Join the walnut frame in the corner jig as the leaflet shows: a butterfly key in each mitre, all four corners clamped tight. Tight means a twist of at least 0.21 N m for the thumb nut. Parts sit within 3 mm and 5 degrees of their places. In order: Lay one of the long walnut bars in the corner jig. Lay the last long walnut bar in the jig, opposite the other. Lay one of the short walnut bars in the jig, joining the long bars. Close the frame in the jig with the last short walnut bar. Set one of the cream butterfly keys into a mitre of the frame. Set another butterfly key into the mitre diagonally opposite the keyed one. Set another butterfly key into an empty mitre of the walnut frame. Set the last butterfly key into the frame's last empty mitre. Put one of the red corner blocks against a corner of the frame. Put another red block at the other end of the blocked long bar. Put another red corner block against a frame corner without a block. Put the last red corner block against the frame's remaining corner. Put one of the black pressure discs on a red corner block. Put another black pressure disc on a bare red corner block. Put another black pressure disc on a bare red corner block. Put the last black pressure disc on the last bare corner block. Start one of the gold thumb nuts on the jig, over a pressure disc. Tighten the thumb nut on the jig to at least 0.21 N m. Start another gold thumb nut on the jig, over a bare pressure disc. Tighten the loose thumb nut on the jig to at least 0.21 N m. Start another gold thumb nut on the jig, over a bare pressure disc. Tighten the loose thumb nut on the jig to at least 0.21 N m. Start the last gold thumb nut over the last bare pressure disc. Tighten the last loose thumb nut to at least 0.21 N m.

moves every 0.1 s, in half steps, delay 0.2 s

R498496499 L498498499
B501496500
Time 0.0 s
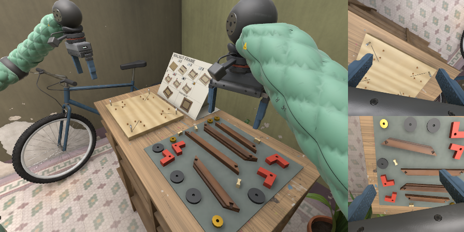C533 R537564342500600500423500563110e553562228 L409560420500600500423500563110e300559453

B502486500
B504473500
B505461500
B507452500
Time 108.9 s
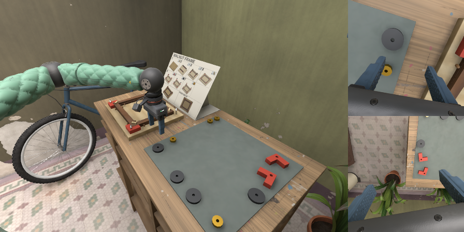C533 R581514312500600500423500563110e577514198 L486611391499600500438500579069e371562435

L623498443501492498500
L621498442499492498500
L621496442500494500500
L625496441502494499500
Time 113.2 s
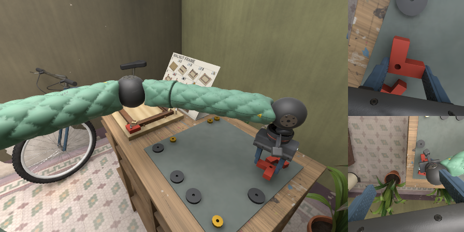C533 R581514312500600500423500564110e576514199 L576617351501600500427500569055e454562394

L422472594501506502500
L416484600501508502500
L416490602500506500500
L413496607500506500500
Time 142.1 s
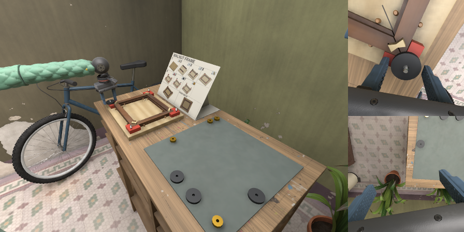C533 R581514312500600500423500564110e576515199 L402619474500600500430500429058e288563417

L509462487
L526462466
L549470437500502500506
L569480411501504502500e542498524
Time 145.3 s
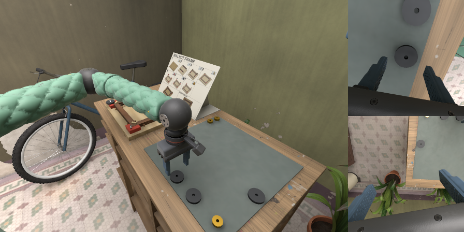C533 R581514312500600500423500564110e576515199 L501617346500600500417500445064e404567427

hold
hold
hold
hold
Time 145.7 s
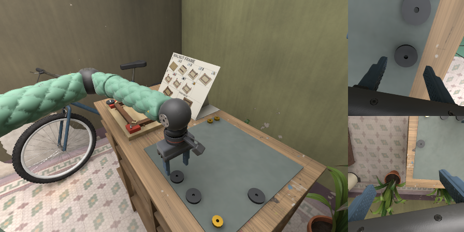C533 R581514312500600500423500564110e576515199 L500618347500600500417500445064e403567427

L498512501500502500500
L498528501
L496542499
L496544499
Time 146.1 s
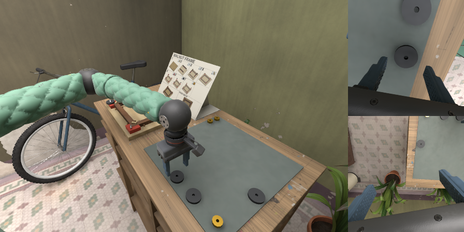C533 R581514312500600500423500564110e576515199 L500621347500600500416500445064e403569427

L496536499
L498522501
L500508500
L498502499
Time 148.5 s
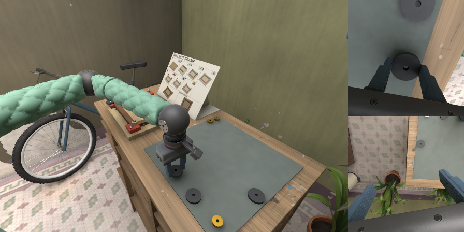C533 R581514312500600500423500564110e576514199 L498620349500600500416500445046e400568428

L438464569500504500500
L427474580500506500500
L417482589500508500500
L414488594500510500500
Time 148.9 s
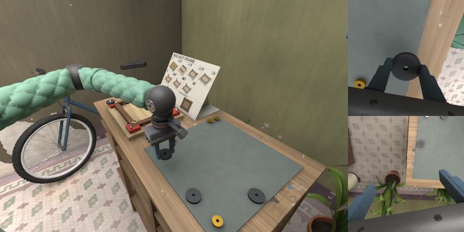C533 R581514312500600500423500564110e576514199 L486612363500600500414501448046e381564433

L411494599501508502500e375498507
L413498597501508502500e376496503
Re501502512 L413498597500508500500e379498496
L411502597500508500500e376504488
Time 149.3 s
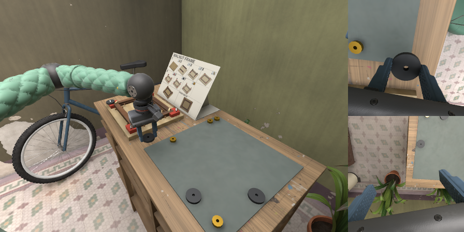C533 R581513312500600500423500564110e576514199 L468611384500600500411500454046e353562435

Re503494512 L417496591500508500500
L426506578501506502500e411504485
L448508558
L469502538
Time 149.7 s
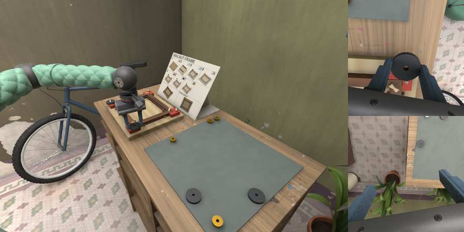C533 R581514312500600500423500564110e576515198 L451612403500600499409500459046e329563432

L483506515
L493502504
hold
hold
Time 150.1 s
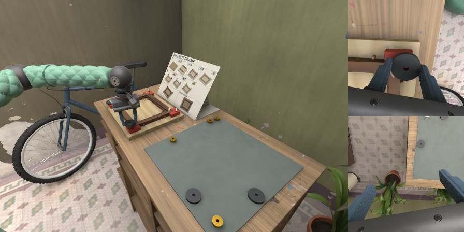C533 R581514312500600500423500564110e576515199 L447613408500600500409500459046e323563431

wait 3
L500502500
L500506500
L498508499
L498508499
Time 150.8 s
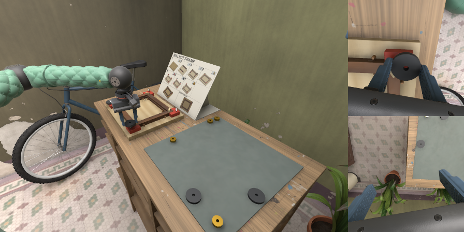C533 R581514312500600500423500564110e576515199 L447614408499600500409499459046e324563431

L498508499
L498508499
L498508499
L498508499
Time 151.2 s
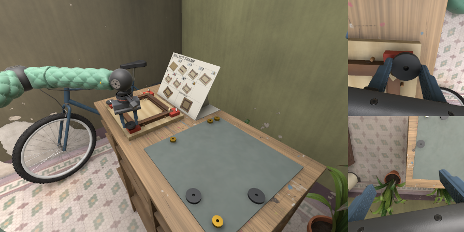C533 R581514312500600500423500564110e576515199 L447616408500600500409500459046e323564431

L498508499
L498508501
L498508501
L498506499
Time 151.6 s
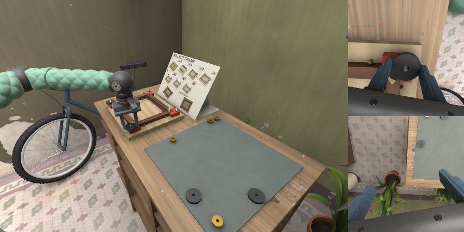C533 R581514312500600500423500564110e576515199 L447618408500600500409500459046e323565431

L498502499
hold
hold
L498498499499500498514
L498498499499500498512
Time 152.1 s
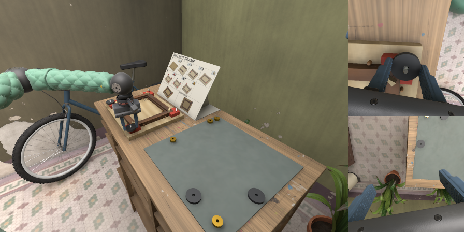C533 R581514312500600500423500564110e576514199 L447619408500600500409500459046e323566431

hold
hold
L498490501
L498474501
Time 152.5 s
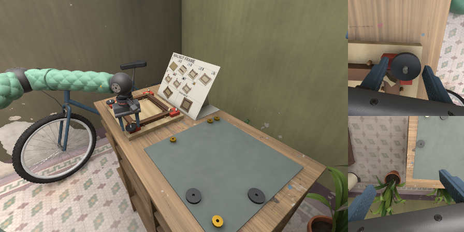C533 R581514312500600500423500564110e576515199 L447619408500600500409500459058e323566431

L507464488
L523464469
L543474447501502502506e573490517
L562480423e598492519
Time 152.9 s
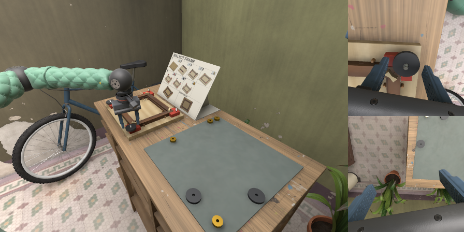C533 R581514312500600500423500564110e576514199 L450614405500600500409500459058e326564432

L578488406500504500500e621498518
L582494399499504498500
L580500399500504500500
L582492399500504500500
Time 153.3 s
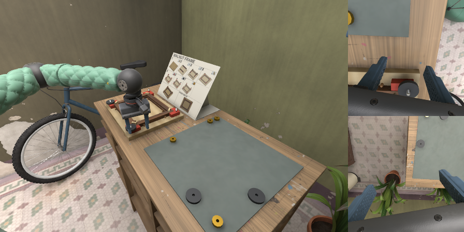C533 R581514312500600500423500564110e576515199 L465612387500600500408500461064e348563435

L581498397500506500500
L583498396e641506486
L584498398499504498500e639500478
L581498401499504498500
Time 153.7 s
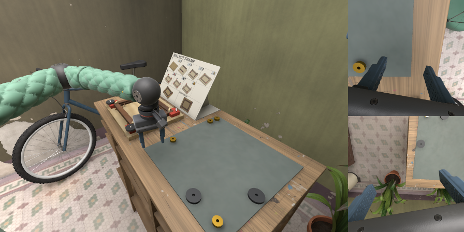C533 R581514312500600500423500564110e576514199 L483611365499600500407499464064e378563434

L581500397499504498500
L582500399499504498500
L579506402499504498500
L571512412
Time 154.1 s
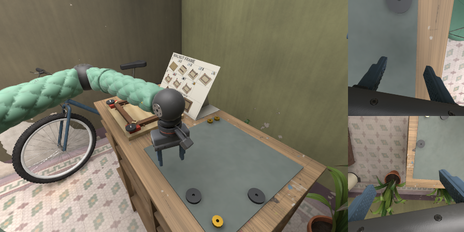C533 R581514312500600500423500564110e576514199 L500612344500600500406500467064e406563426

L552518434499502498500
L530524459
L512520482
hold
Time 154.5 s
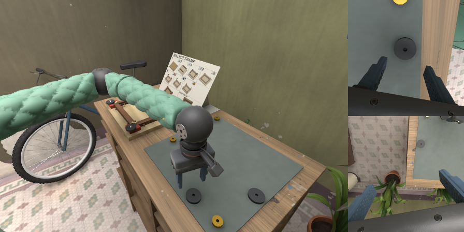C533 R581514312500600500423500564110e576514199 L513616329500600500405500469064e423566418

L498500501
hold
hold
L498510499
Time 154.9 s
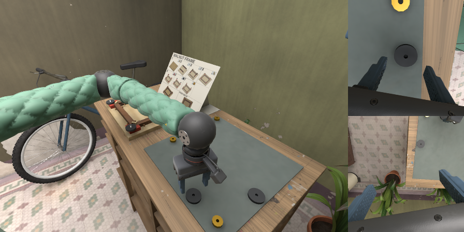C533 R581514312500600500423500564110e576514199 L513618328500600500405500469064e424567417

L498526499
L498542501
L498546501
L496536499
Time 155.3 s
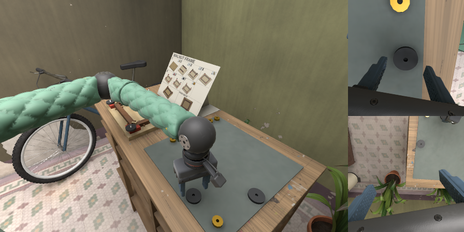C533 R581514312500600500423500564110e576514199 L513623328500600500405500469064e424570417

L496522499
L498508501
hold
L498498499
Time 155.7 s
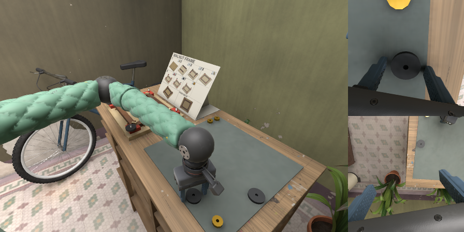C533 R581514312500600500423500564110e576514199 L513629328500600500405500469064e424574417

L496498499500500500460
L498498499500500500460
L498498501500500500460
L498498499500500500490
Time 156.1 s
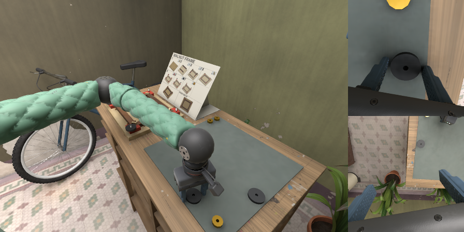C533 R581514312500600500423500564110e576514199 L513629328500600500405500469048e424574417

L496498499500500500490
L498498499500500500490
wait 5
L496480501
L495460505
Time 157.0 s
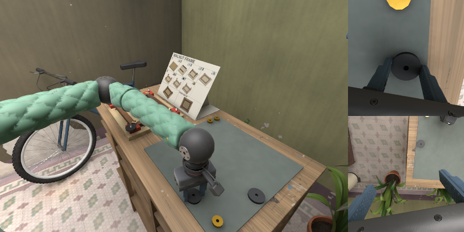C533 R581514312500600500423500564110e576514199 L513629328500600500405500469048e424574417

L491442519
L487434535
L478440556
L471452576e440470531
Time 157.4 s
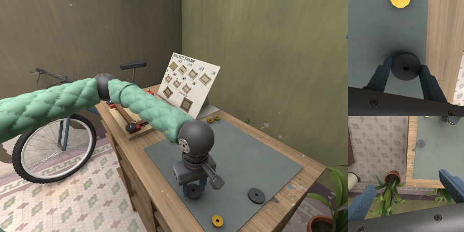C533 R581514312500600500423500564110e576514199 L512621331500600500405500469048e421568419

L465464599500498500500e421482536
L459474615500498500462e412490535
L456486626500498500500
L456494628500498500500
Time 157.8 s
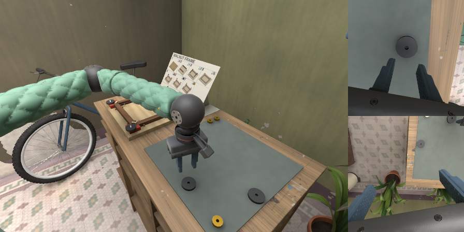C533 R581514312500600500423500564110e576513199 L507612349500600500405500468038e404563427

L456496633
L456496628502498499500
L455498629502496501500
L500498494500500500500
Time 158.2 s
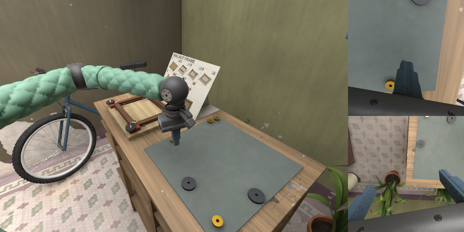C533 R581514312500600500423500564110e576514198 L498611377500600499406500467000e382562433

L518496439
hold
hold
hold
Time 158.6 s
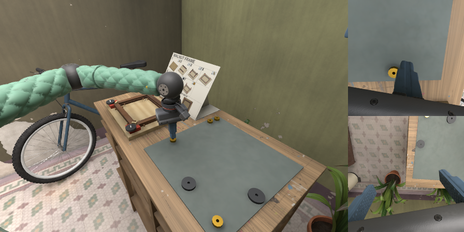C533 R581514312500600500423500564110e576514198 L497610380500600500406500467000e383563433

L500498484
L508498462500500500540
L521500432500500500540
L527502412500502500540
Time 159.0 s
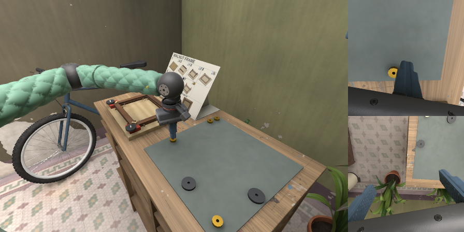C533 R581514312500600500423500564110e576514198 L498611378501600500406500467000e385563432

L532504392500502500540e589502476
L533506387500500500540e595506470
L532512390500500500523e596512465
L526518406e580522468
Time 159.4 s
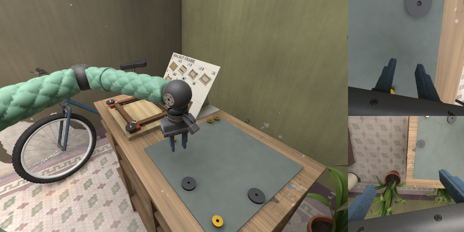C533 R581514312500600500423500564110e576514198 L504612358500600500405500467051e402563428

L518522437e557526474
L509522464e531522485
L501516487
hold
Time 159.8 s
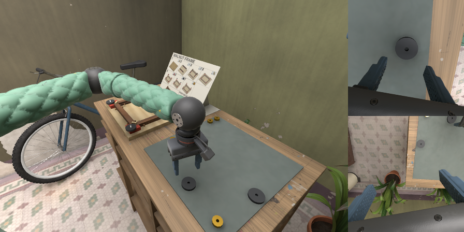C533 R581514312500600500423500564110e576514199 L510616341500600500406500467064e414566422

R496496499 L498496499
hold
hold
hold
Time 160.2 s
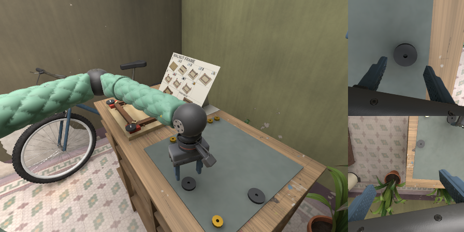C533 R581514312500600500423500564110e576514199 L510618340500600500406500467064e415567422

L500512500
L500528500
L499540498
L498544499
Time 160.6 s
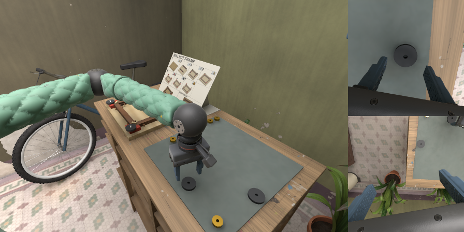C533 R581514312500600500423500564110e576514199 L510620340500600500405500467064e415569422

L498538499
L498522501
L498510499
hold
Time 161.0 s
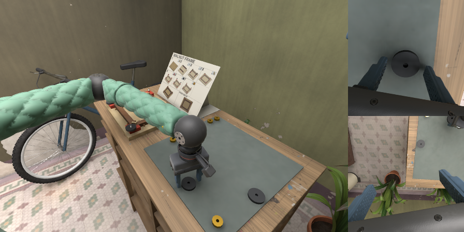C533 R581514312500600500423500564110e576514199 L510628340500600500405500467064e415573422

hold
L498496501500502500460
L498496501500502500460
L498498501500500500460
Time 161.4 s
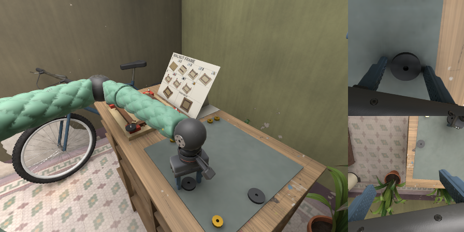C533 R581514312500600500423500564110e576514199 L510629340500600500405500467064e415573422

L496498499500500500490
L496498499500500500490
L498498499499500498490
hold
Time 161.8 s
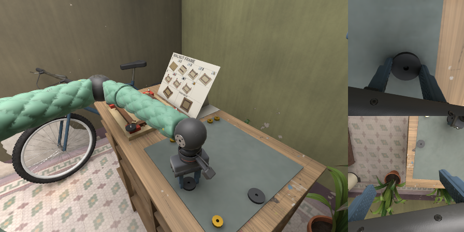C533 R581514312500600500423500564110e576514199 L510629340500600500405500468046e415573422

hold
hold
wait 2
L496480501
L495460505
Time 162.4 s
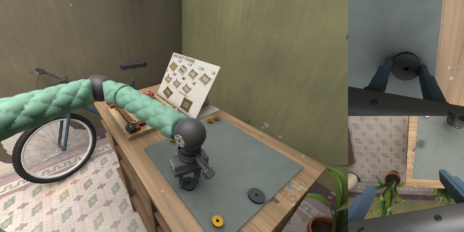C533 R581514312500600500423500564110e576514199 L510629340500600500405500468046e414574422

L491442519
L485436535
L477438560
L470450581501498502500
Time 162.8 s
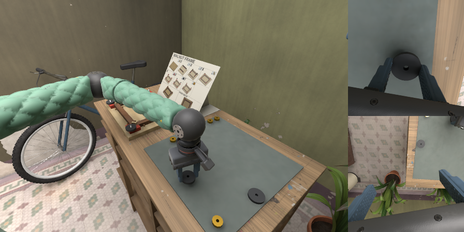C533 R581514312500600500423500564110e576514199 L509619344501600500405501468046e411568424

L464464603
L460476619500498500500
L455486629
L452492634502498499500
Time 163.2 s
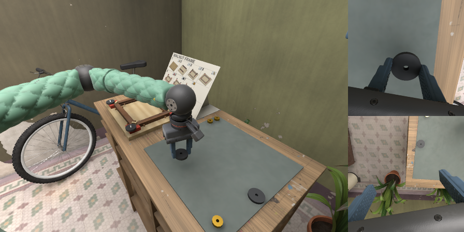C533 R581514312500600500423500564110e576514199 L502612364500600499406500467046e395564430

L453496629e417496515
Re503502512 L455496631500498500500e418494512
L454498633500496500500
L452502634
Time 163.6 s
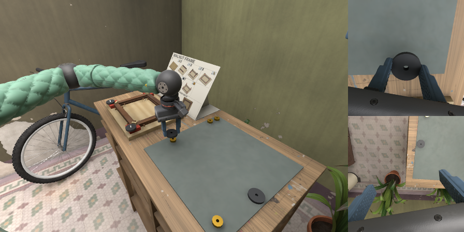C533 R581513312500600500423500564110e576513198 L493610393501600500406500466046e374562434

L456492633502498499500
L453496631
L453498631502498499500
L455498631500496500500
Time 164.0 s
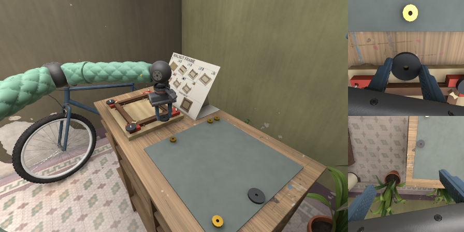C533 R581514312500600500423500564110e576514198 L484611421500600499407500464046e358562435

L455498631e473496499
L455498631502498499500
L453496631502498499500
L455496631502498499500
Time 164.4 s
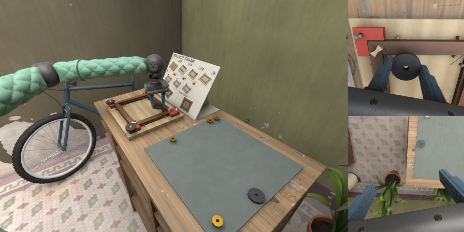C533 R581514312500600500423500564110e576514198 L475611450500600499407500462046e349561435

L455496631502498499500
L455498631502498499500
L454498633
L455498629502498499500
